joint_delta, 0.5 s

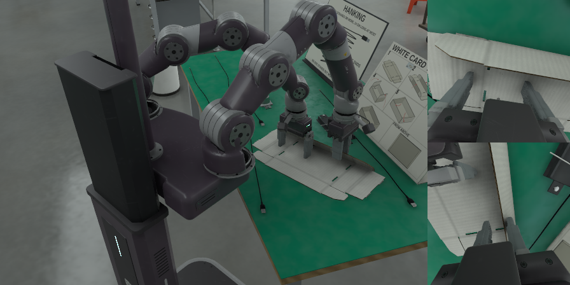R joints 11 45 6 103 0 26 -102, 460 -268 47, 1 0 -100, 100 1 1, 31. L joints -40 52 16 74 0 37 41, 424 -119 15, 1 0 -100, 1 -100 0, 94. Torso joints 686. Base. Camera -518 -801 838, 54 62 -56, 72 -69 -7

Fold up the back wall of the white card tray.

R500499496492499519500499 L497521501487486496525501 T499 B500500500
